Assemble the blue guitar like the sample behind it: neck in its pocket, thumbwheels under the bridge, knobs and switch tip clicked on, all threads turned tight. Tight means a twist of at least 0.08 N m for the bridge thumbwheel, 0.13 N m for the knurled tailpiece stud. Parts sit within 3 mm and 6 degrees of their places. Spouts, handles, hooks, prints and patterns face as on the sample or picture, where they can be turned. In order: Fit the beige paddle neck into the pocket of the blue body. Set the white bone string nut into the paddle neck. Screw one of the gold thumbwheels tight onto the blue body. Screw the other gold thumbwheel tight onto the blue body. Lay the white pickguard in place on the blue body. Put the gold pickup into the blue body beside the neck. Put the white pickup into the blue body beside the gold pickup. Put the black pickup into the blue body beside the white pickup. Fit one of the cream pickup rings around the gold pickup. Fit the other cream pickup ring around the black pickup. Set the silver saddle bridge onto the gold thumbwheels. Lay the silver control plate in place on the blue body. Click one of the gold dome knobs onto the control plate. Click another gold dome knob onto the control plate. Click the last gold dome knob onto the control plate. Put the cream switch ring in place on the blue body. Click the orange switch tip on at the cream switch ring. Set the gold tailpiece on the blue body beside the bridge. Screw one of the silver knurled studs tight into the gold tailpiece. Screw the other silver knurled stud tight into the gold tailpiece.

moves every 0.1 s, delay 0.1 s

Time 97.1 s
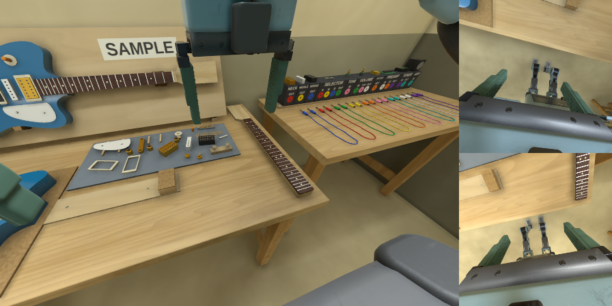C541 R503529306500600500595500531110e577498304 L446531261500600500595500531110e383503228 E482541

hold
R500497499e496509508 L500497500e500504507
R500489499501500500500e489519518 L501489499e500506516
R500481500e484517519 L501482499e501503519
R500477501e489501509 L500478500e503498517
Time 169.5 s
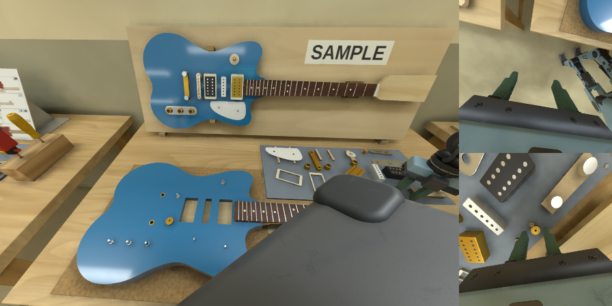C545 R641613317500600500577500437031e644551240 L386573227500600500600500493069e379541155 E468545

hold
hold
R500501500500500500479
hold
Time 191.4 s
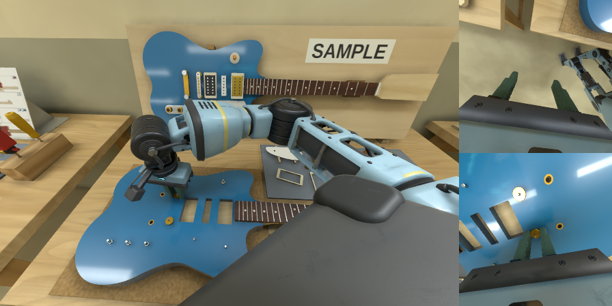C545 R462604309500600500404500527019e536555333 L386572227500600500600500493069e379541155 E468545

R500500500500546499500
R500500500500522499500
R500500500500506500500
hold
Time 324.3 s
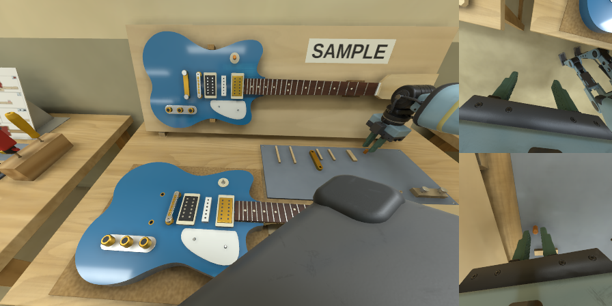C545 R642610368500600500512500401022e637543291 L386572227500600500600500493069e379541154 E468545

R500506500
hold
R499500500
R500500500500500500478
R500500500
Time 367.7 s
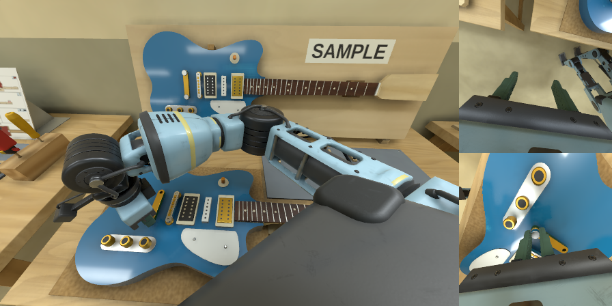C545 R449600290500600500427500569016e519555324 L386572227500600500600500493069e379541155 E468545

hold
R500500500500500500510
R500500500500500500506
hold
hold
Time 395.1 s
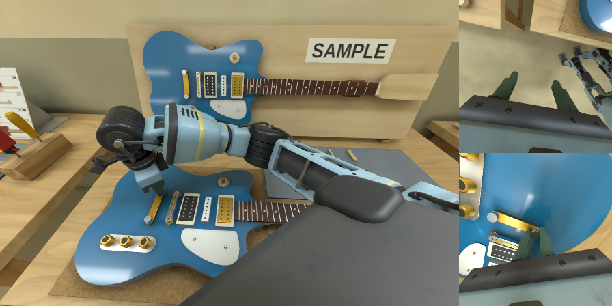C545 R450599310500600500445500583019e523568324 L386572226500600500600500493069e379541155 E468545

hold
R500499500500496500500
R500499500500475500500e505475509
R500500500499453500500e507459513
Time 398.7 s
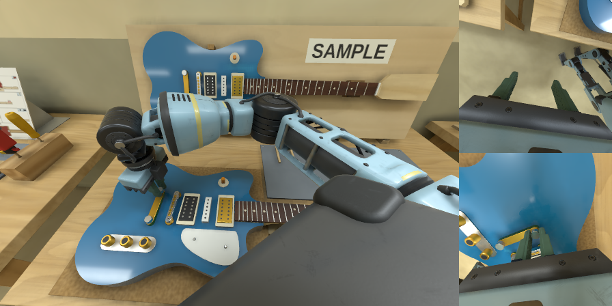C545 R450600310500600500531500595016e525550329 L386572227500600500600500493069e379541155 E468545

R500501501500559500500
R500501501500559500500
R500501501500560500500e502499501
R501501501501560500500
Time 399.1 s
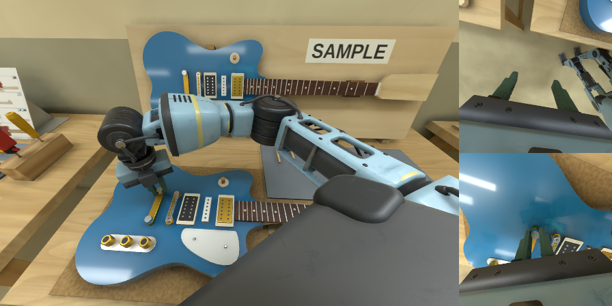C545 R450600310500600500593500536016e526551329 L386572227500600500600500493069e379541155 E468545

R501501501501559499500
R501501501500559499500
R501501501500560500500
R501501501500560499500
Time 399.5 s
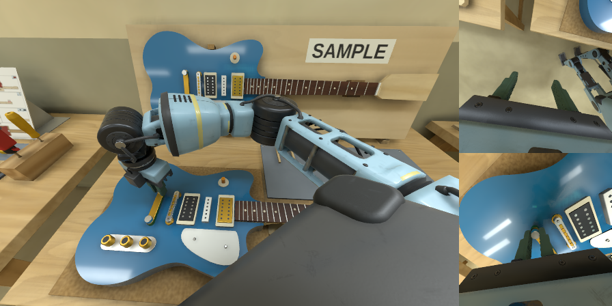C545 R450600310500600500587500450016e526551329 L386572227500600500600500493069e379541155 E468545

R501501501500559499500
R501501501500559499500
R501501501500559499500
R501501501500559499500
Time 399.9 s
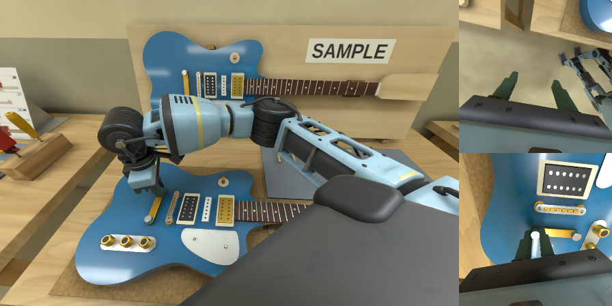C545 R450600310499600500515500401016e526553329 L386572227500600500600500493069e379541155 E468545

R501501500500559499500
R501501500500560499500
R501501500500560499500
R501501500500559500500
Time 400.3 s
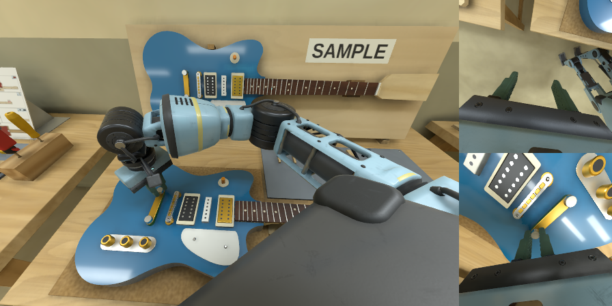C545 R450600310500600500433500426016e525554328 L386572227500600500600500493069e379541155 E468545

R501501500500559500500
R501501500500560499500
R501501500500560500500
R501501500500559500500
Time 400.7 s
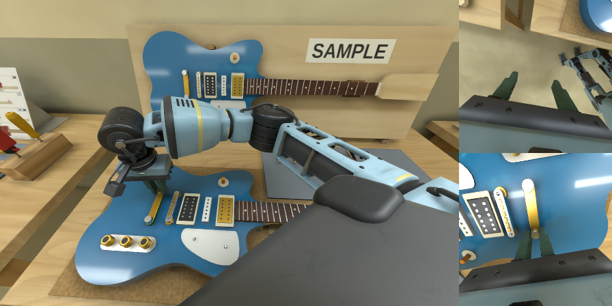C545 R450600310500600500400500506016e525556328 L386572227500600500600500493069e379541155 E468545

R500501500500559499500
R500501500500555499500
R500501500500534500500
R500501500500513500500
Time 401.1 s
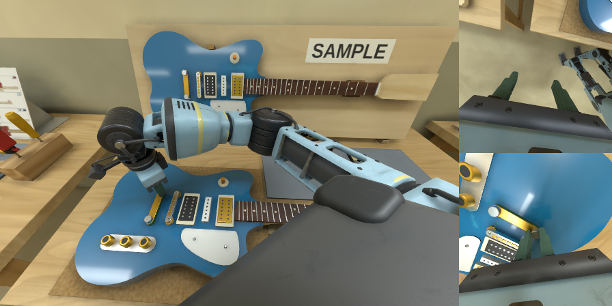C545 R450600310500600500440500580016e525559327 L386572227500600500600500493069e379541155 E468545

hold
hold
R500501500500499500510
R500501500500499500506
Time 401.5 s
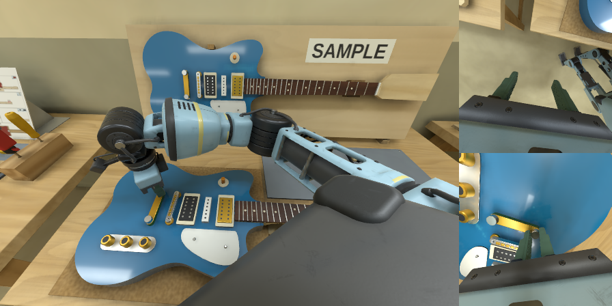C545 R450600310500600500450500586016e525559327 L386572227500600500600500493069e379541155 E468545

hold
hold
R500499500500496500500
R500499500500477500500
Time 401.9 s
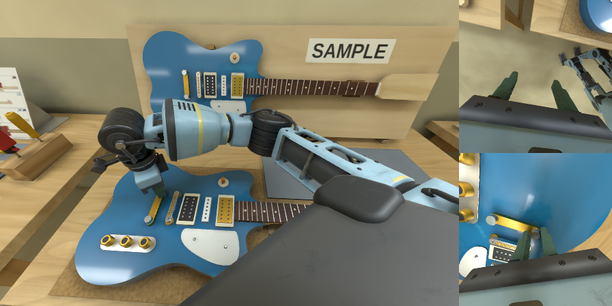C545 R450600310500600500449500586022e525559327 L386572227500600500600500493069e379541154 E468545

R500499500500456500500
R500500500500447500500
R500500500500445500500
R500499500499444500500
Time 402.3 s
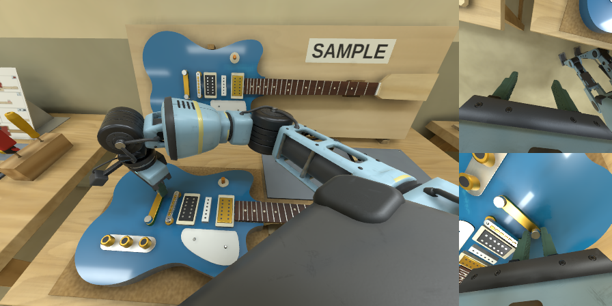C545 R450600310500600500412500548022e525558328 L386572227500600500600500493069e379541155 E468545

R500499500499445500500
R500500500500445500500
R500500500500445500500
R500499500500444501500
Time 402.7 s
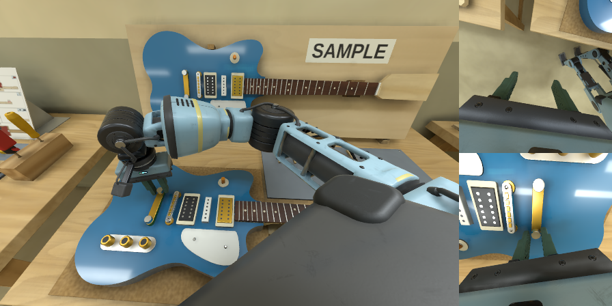C545 R450600310500600500406500467022e525556328 L386572227500600500600500493069e379541154 E468545

R500500500500444501500
R500500500500445500500
R500500500500445500500
R500500500500445500500
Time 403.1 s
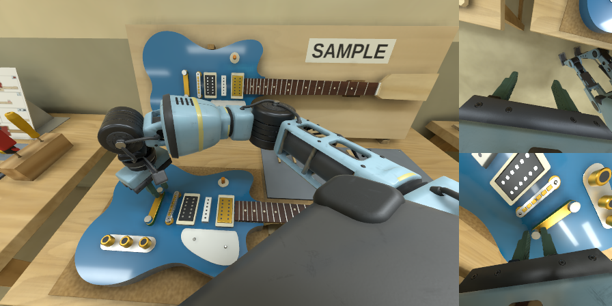C545 R450600310500600500461500408022e525554328 L386572227500600500600500493069e379541154 E468545

R500500500500444500500
R500500500499444500500
R500500500499444500500
R500500500500445500500
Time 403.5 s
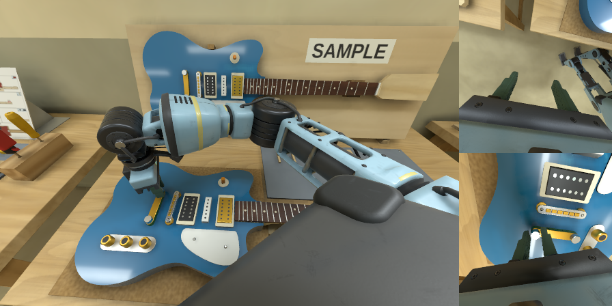C545 R450600310500600500542500409022e525553329 L386572227500600500600500493069e379541155 E468545

R500500500500445500500
R500500500500444500500
R500500500500445501500
R500500500499445500500
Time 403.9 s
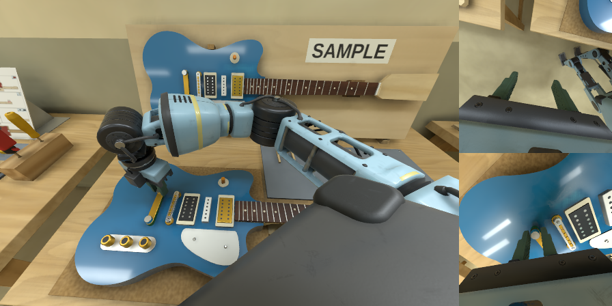C545 R450600310500600500596500470022e525551329 L386572227500600500600500493069e379541155 E468545

R500500500500444500500
R500500500500444500500
R500500500500445500500
R500500500500445500500
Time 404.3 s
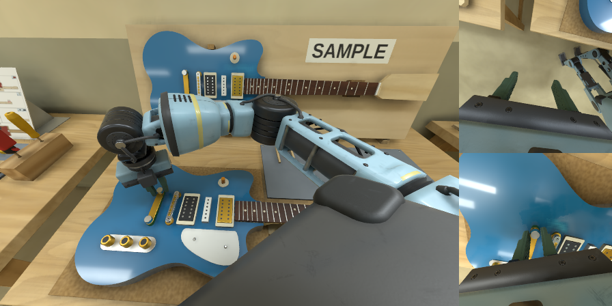C545 R450600310500600500586500551022e526551329 L386572227500600500600500493069e379541155 E468545

R500500500500445500500
R500500500499444500500
R500500500499448500478
R500500500500468500500
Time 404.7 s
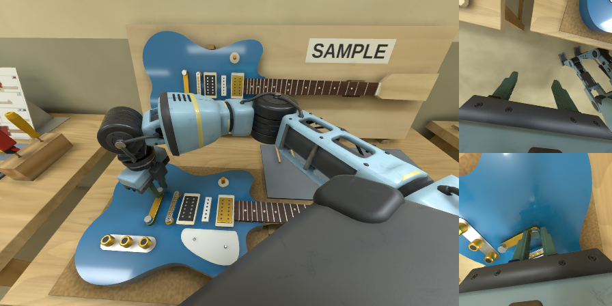C545 R450600310500600500520500598022e526550329 L386572227500600500600500493069e379541155 E468545

hold
hold
R500500500500504500500
R500500500500524500500
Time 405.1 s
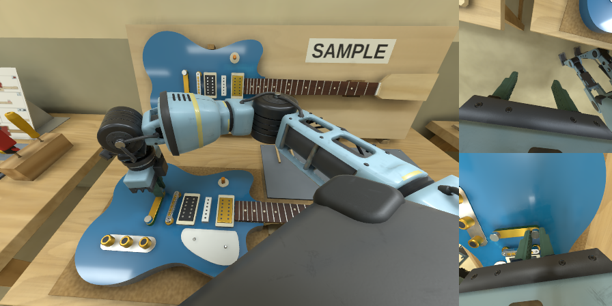C545 R450600310500600500493500600016e526550329 L386572227500600500600500493069e379541155 E468545

R500500500500547500500
R500500500500557500500
R500500501500559500500
R500500501500560500500e500498500
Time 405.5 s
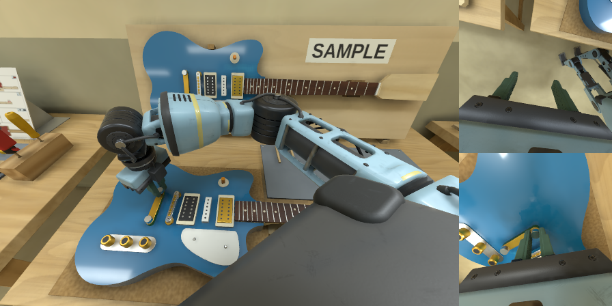C545 R450600310500600500557500582016e526551329 L386572227500600500600500493069e379541155 E468545

R500500501500560500500
R500500501500559499500
R501500501500559499500
R501500501501559500500
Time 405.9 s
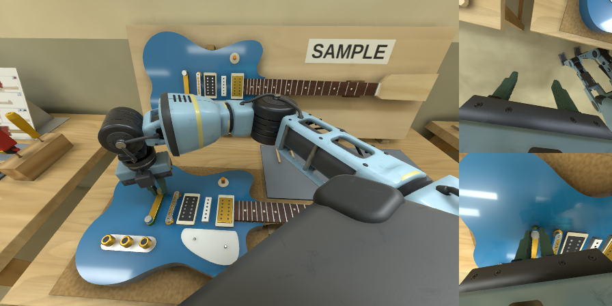C545 R450600310500600499598500518016e525551329 L386572227500600500600500493069e379541155 E468545

R501500501501559499500
R501500501500560499500
R501500501500560499500
R501500501500559499500
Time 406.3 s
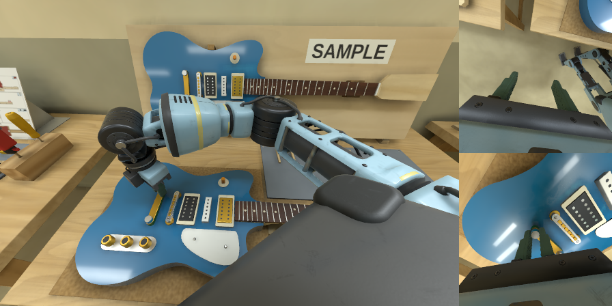C545 R450600310500600500576500435016e526552329 L386572227500600500600500493069e379541155 E468545

R501500501500559499500
R501500501500559499500
R501500501500560499500
R501500500500560499500
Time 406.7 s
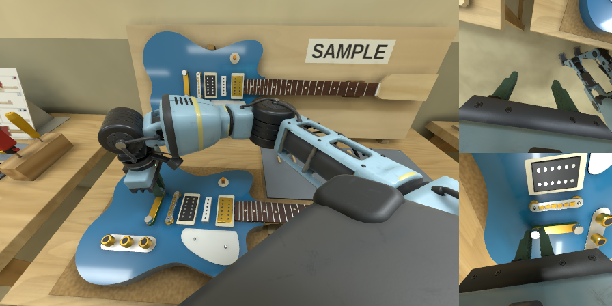C545 R450600310500600500497500400016e526553329 L386572227500600500600500493069e379541155 E468545

R501500500500559499500
R501500500500559500500
R501500500500559500500
R501500500500559500500
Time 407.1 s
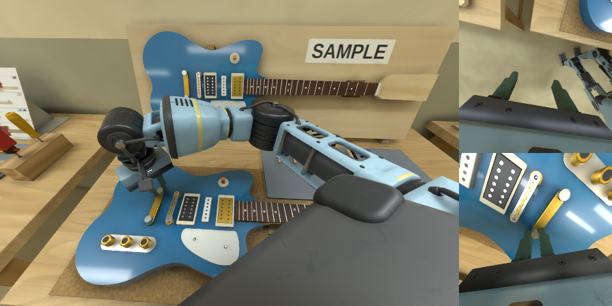C545 R450600310500600500420500440016e525555328 L386572227500600500600500493069e379541154 E468545

R501500500500559500500
R501500500500559500500e500502500
R501500500500559500500
R501500500500559500500
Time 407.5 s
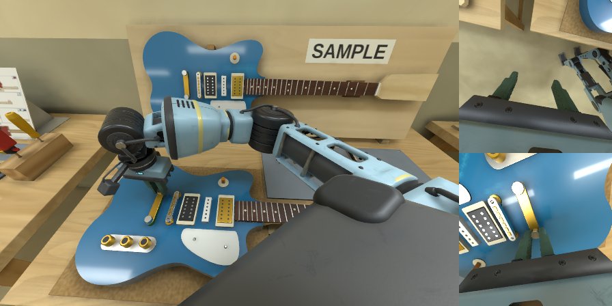C545 R450600310500600500403500524016e525557328 L386572227500600500600500493069e379541155 E468545

R500500500500556500500
R500500500500535500500
hold
R500500500500502500500
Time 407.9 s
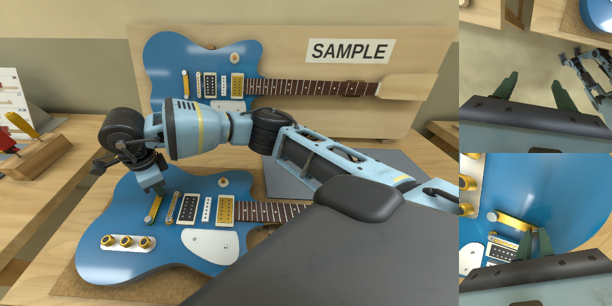C545 R450600310500600500445500583016e525559328 L386572227500600500600500493069e379541155 E468545

hold
hold
R500500500500500500510
R500500500500500500506
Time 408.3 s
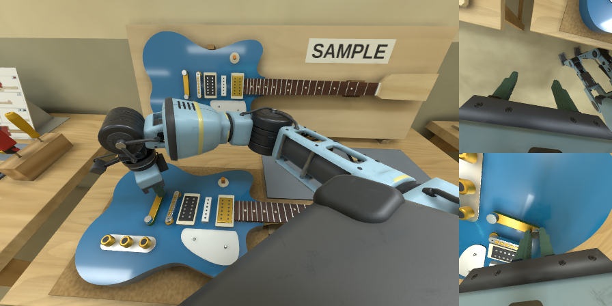C545 R450600310500600500446500584016e525559328 L386572227500600500600500493069e379541155 E468545

R500500500500495500500
R500500500500475500500
R500500500500453500500e500488502
R500500500500443500500e501482503
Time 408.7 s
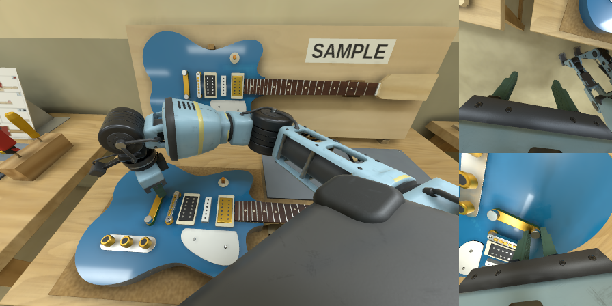C545 R450600310500600500434500575022e525558328 L386572227500600500600500493069e379541155 E468545

R500499500500441500500
R500499500500441500500
R500499500500441500500
R500500500499441500500
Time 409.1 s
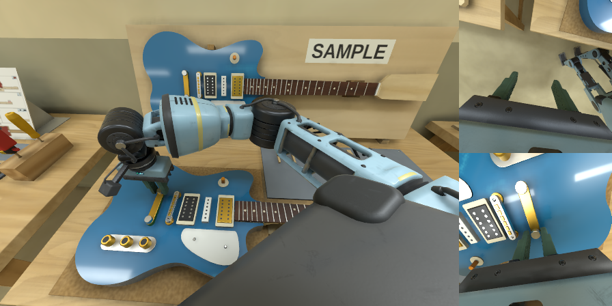C545 R450600310500600500400500497022e525553329 L386572227500600500600500493069e379541155 E468545

R500500500499440500500
R500500500500440500500
R500500500500441500500
R500500500500441500500
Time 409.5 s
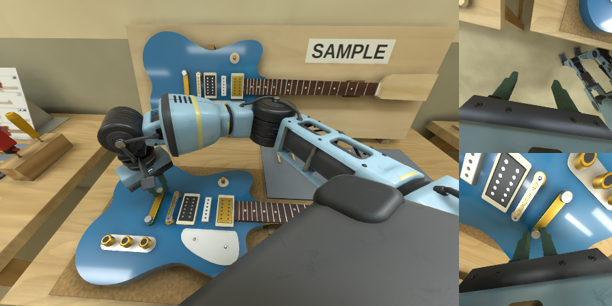C545 R450600310500600500440500420022e525552329 L386572227500600500600500493069e379541155 E468545

R500500500500441501500
R500500500500441501500
R500500500500440500500
R500500500500440500500
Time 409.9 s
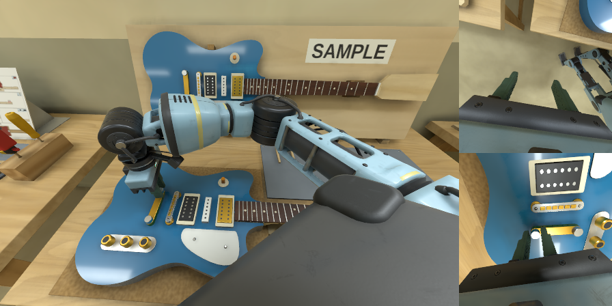C545 R450600310500600500523500403022e526551329 L386572227500600500600500493069e379541155 E468545

R500500500499441500500
R500500500499441500500
R500500500500441500500
R500500500500441500500
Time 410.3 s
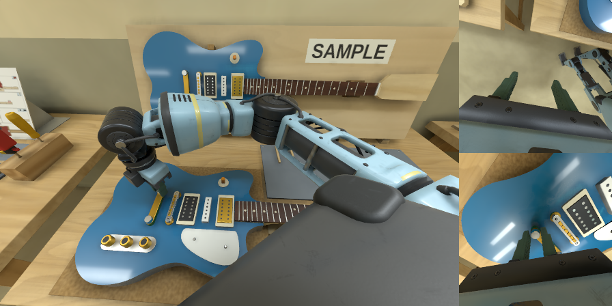C545 R450600310500600500590500457022e526550329 L386572227500600500600500493069e379541155 E468545

R500500500500441500500
R500500500500440500500
R500500500500440500500
R500500500499441500500
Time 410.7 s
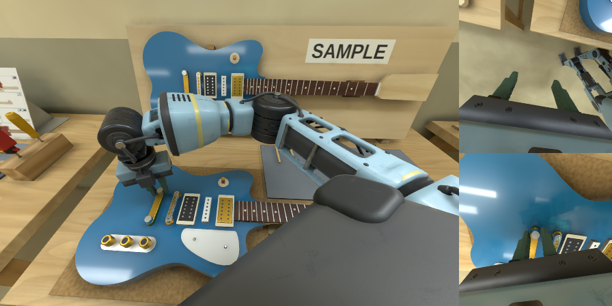C545 R450600310500600500590500544022e526550329 L386572227500600500600500493069e379541155 E468545

R500500500499441500500
R500500500500441500500
R500500500500444501478
R500500500500465500500
